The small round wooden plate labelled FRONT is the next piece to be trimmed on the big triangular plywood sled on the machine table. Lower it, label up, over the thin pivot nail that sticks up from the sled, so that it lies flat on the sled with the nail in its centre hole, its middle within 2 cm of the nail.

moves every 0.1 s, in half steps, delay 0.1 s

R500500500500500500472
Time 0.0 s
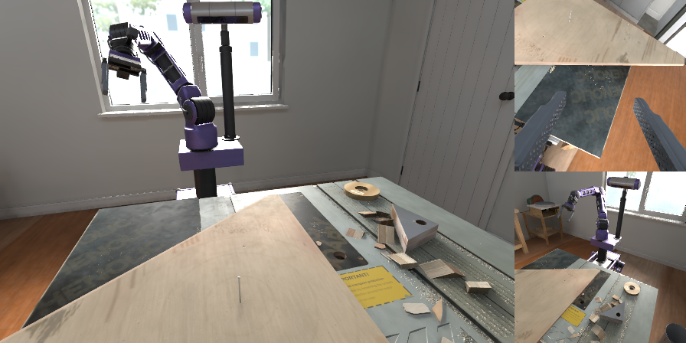C521 R410514425523566429419472448080e384471557

R513502495
R534504485501498498500
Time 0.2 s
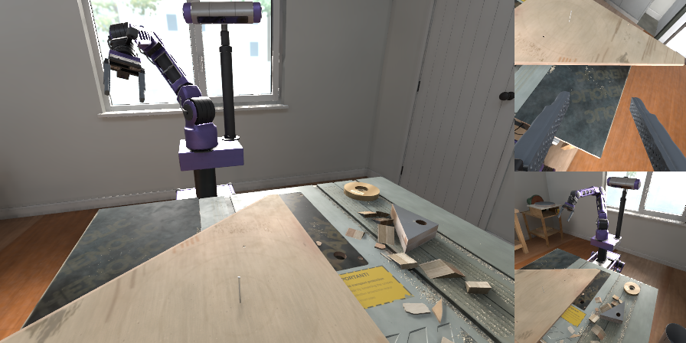C521 R411514424523566429419473448057e385470557

R561508474503494499500
R583512467504492498500
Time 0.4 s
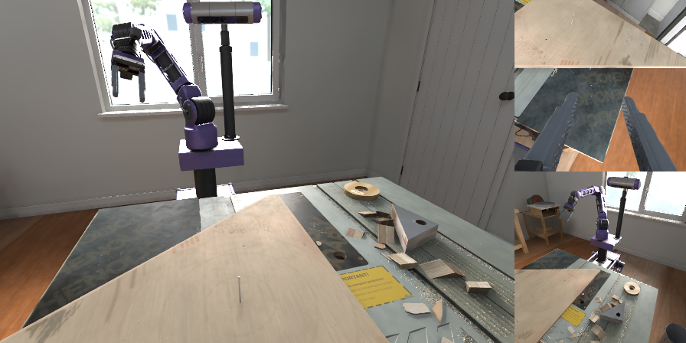C521 R417515422525567430420473446052e386467553

R597514467504492498500
R602516467502492497500
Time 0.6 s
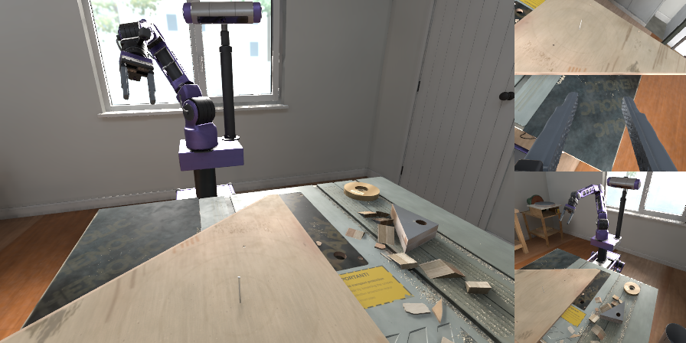C521 R427516418528568432421475443052e389462546

R606516472502492497500
R605518477505492496500
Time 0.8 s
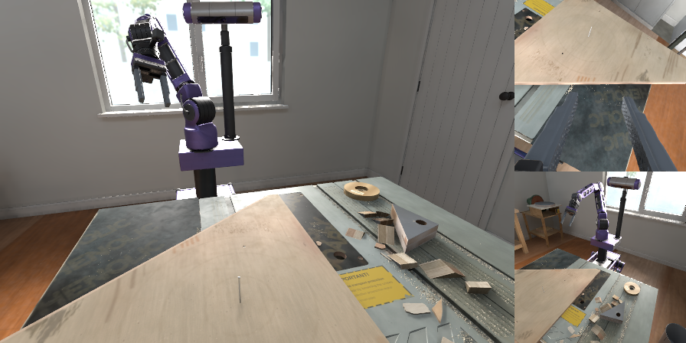C521 R438518414530568433423476441052e394458540

R606518482505492496500e560462447
R607518485502492497500e562466450
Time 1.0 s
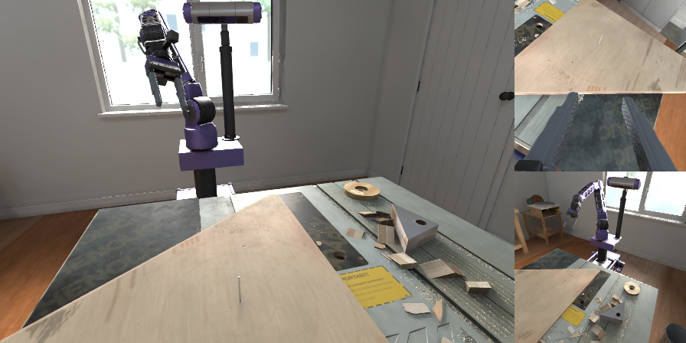C521 R450520412533569436424479438052e400454533

R608520491502492497500e557474451
R605522494503492495500e552480451
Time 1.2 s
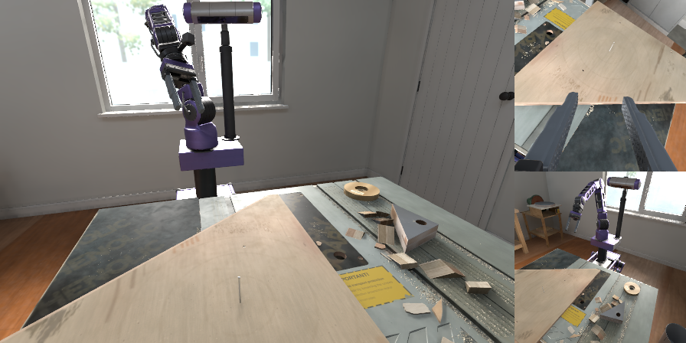C521 R461522411536569437426480436052e407450528

R608522498505492496500
R607524502504492498500
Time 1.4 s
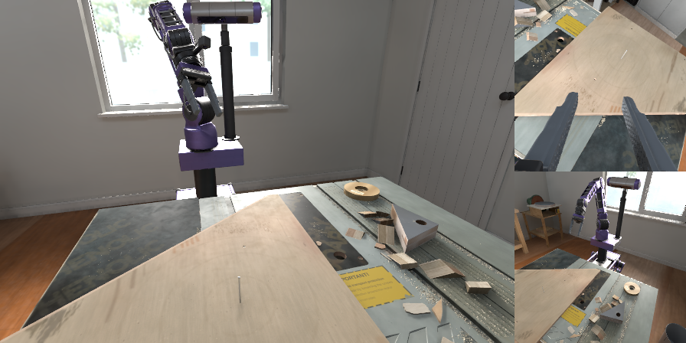C521 R473525410538570439427482434052e413448523

R606524507502492497500
R604526510502492497500
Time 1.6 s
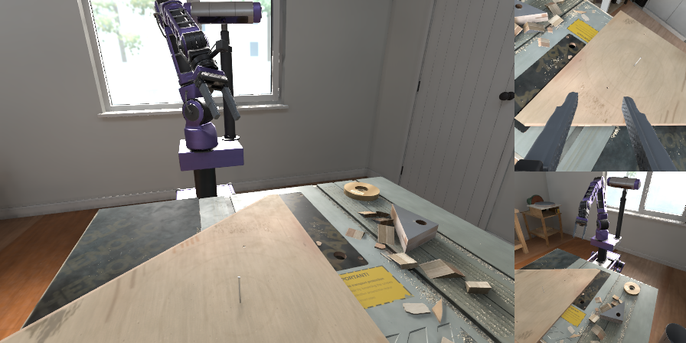C521 R485528411540570441429483431052e420447519

R605528513505492496500
R604530517505492496500
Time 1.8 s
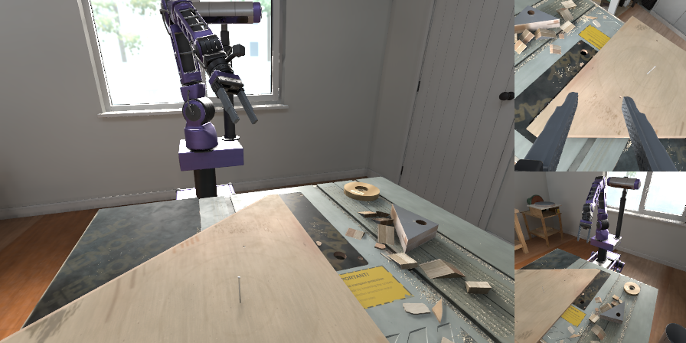C521 R496531412543571444431485429052e428446515

R600528519502492497500
R592528521502492497500
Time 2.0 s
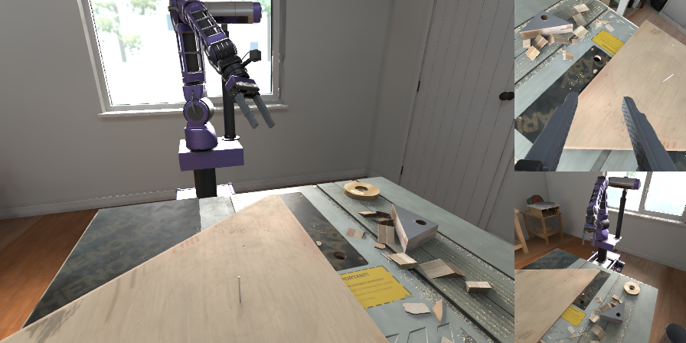C521 R507534414545571446433487427052e438446514

R591530523504494498500
R594532525504494498500
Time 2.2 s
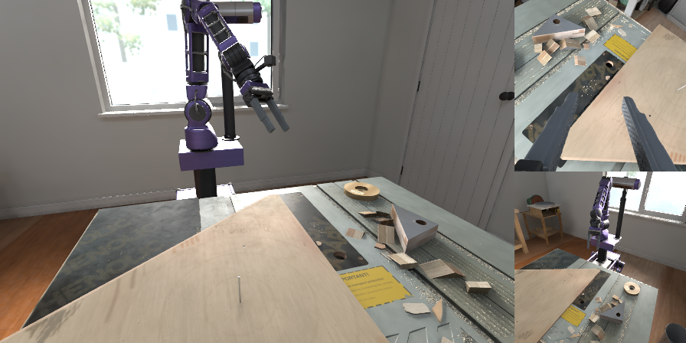C521 R517537416547571448435488425052e449447515

R598536530505492496500
R597538532503492495500
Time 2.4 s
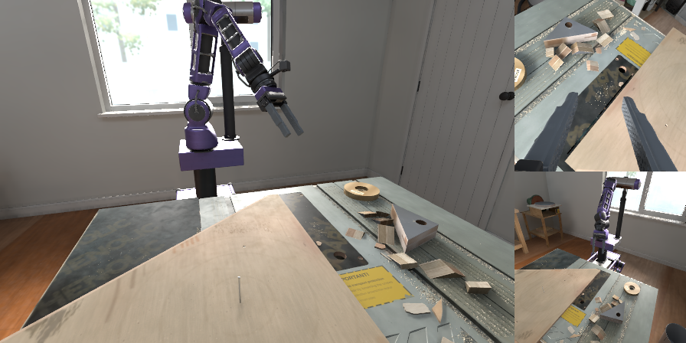C521 R527541419549572450437490423052e457449514

R595542535503492495500
R592544538505492496500
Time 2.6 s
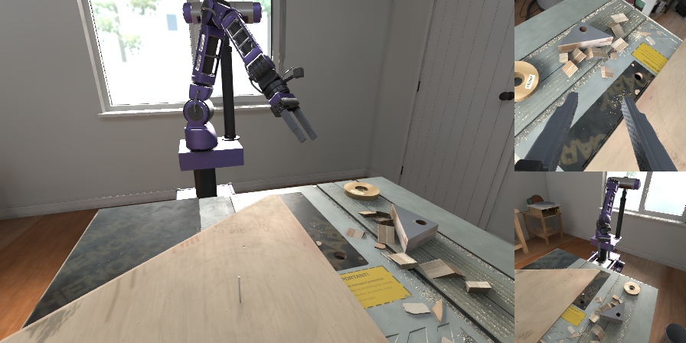C521 R538545422552571453439492421052e464451513

R591546540504492498500
R589550540504492498500
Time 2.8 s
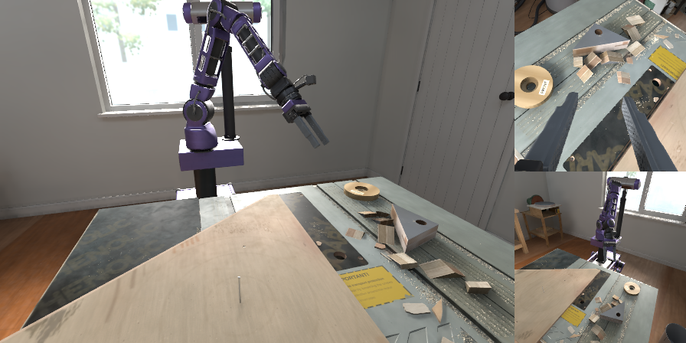C521 R548551427553572455441494419052e470453512

R583556541505492496500
R577562543503492495500
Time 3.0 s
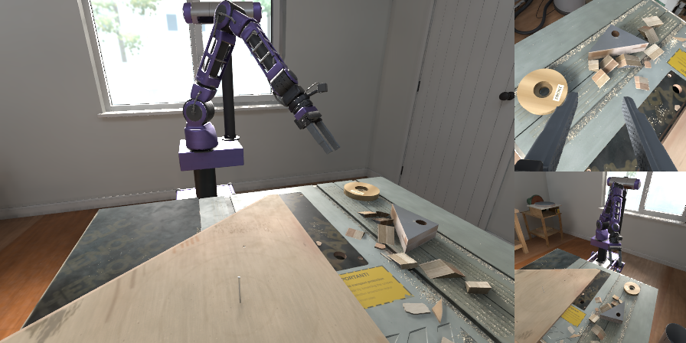C521 R557557431555572458443496418052e476456510

R573566542502492497500e574542511
R564570541504492498500e580550525
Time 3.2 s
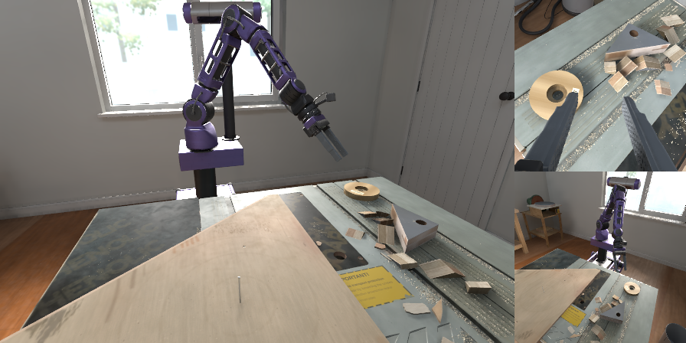C521 R565564435557572460446497416052e484461511

R550568534504494498500e573550528
R534558525502494497500e558544522
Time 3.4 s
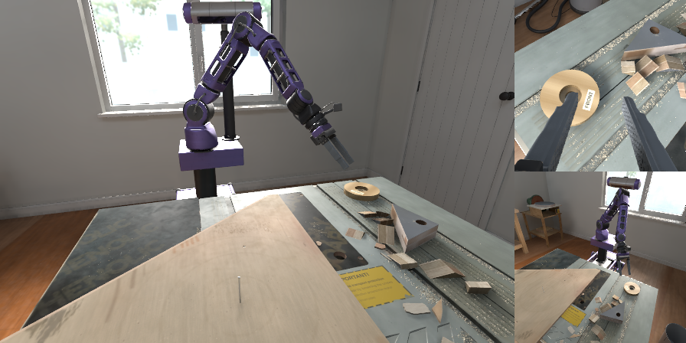C521 R571572439559572463448499415052e492466513

R518542517
R507520507501498498500
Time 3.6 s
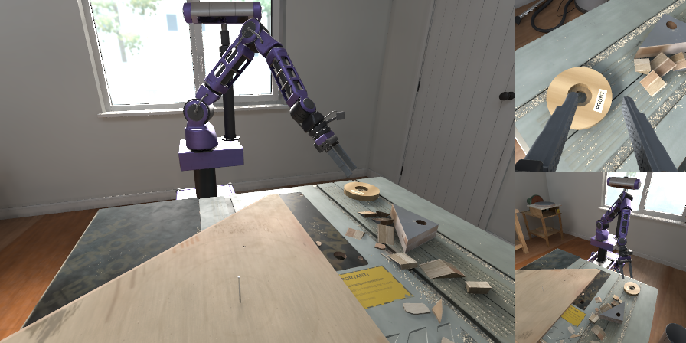C521 R573577441560572464449499414052e497470515

hold
hold
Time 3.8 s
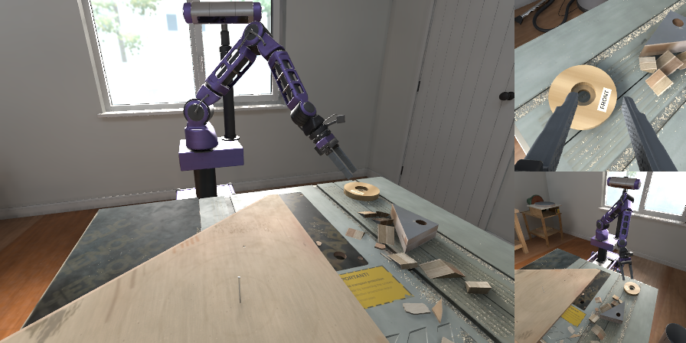C521 R573577441561571465450500414052e497470515

hold
R513516485
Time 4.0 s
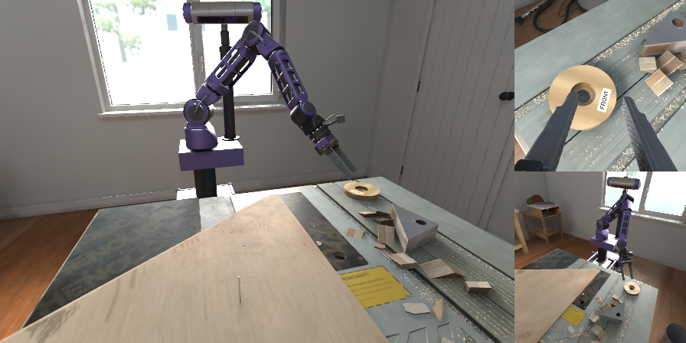C521 R573577441561571465450500414052e497470515

R525532471
R528546469
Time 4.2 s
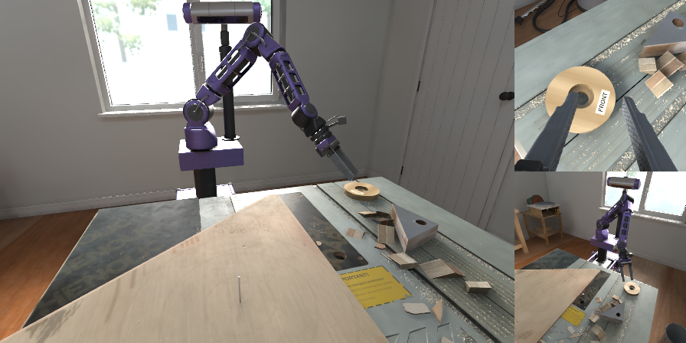C521 R576581438560572465450500414052e501474513

R521546476
R513544485
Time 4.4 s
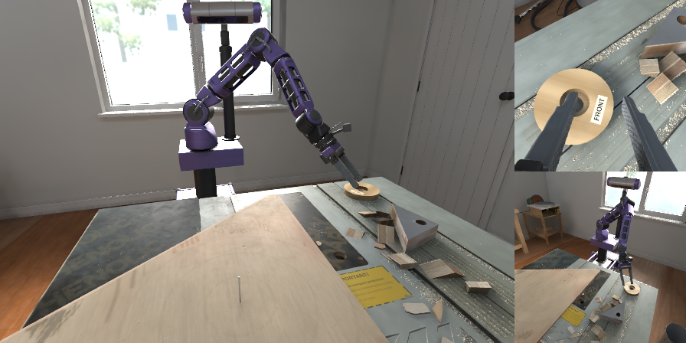C521 R578586436560572465450500414052e505479511

R506536494
R503522499
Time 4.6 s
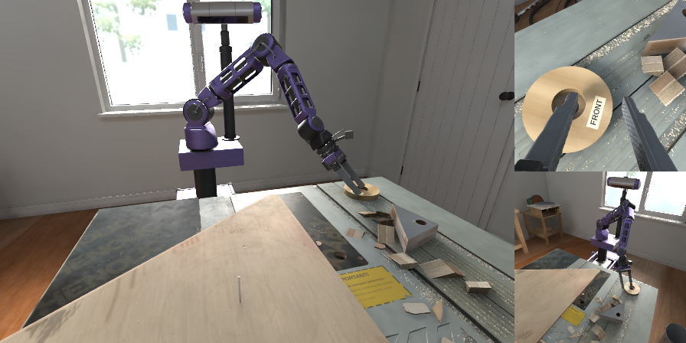C521 R579590435560572465450500414052e507482510

R500512500
hold
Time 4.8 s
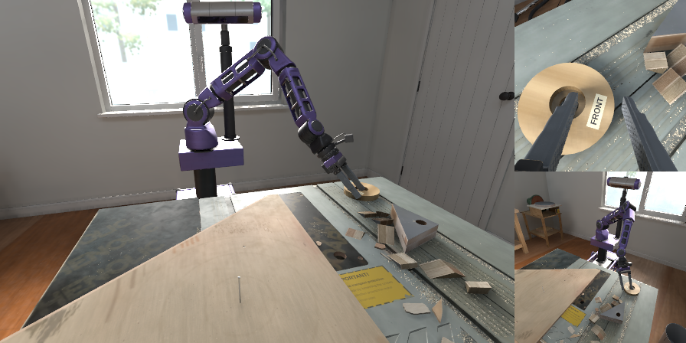C521 R579591435561571465450500414052e508483511

hold
hold
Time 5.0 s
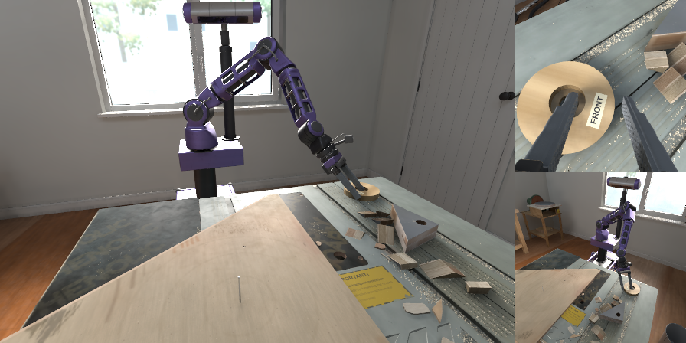C521 R579591435561571465450500413052e508484511

R500500500500500500460
R500500500500500500460
R500500500500500500460
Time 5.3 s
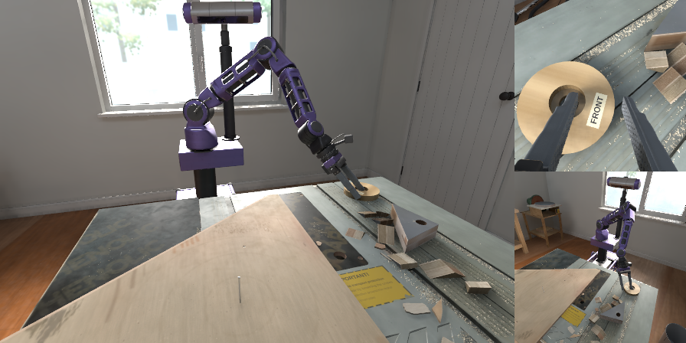C521 R579591435561571465450500413042e508484511

R500500500500500500464
hold
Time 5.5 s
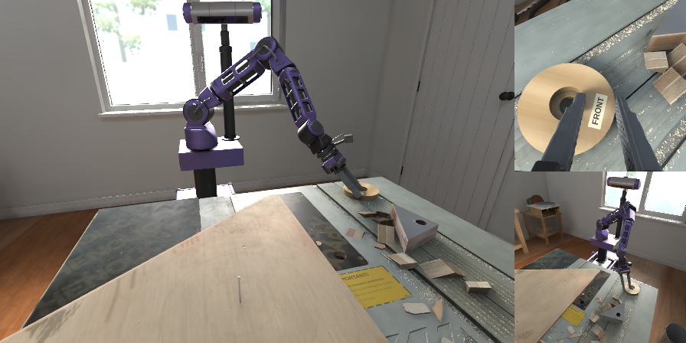C521 R579591435561571465450500414034e508483511

hold
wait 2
R500484500
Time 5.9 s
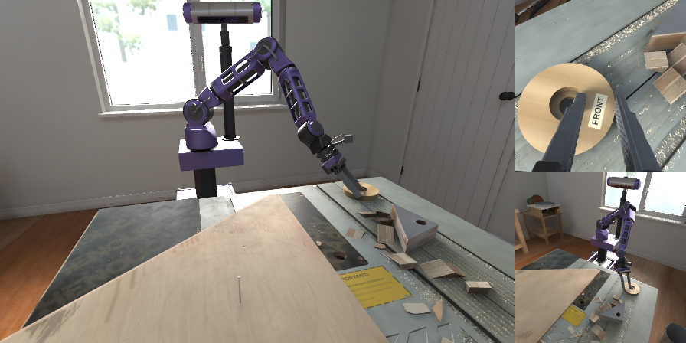C521 R579591435561571465450500414034e508483511

R500464500
R496444495
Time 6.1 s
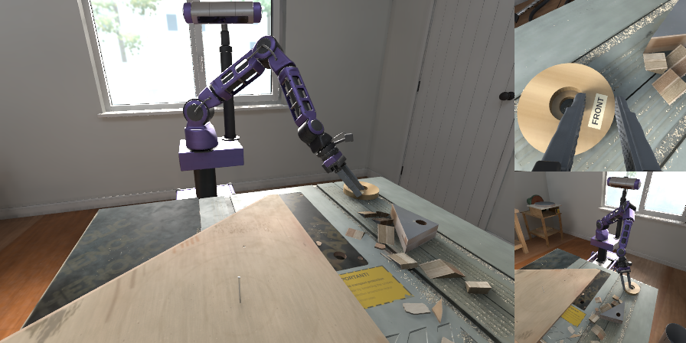C521 R579588435561571465450500413034e506481510

R494438491e462456489
R494458494e473472494
